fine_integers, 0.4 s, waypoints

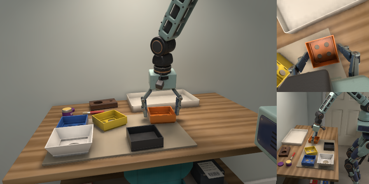R 520 302 34, 21 0 -98, 6 -100 1, 117. Camera -262 383 345, 96 1 -27, 0 -100 -3
51988,30247,3425,31213,923,3250,11667

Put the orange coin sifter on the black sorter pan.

51982,30266,3634,31212,925,3246,9401
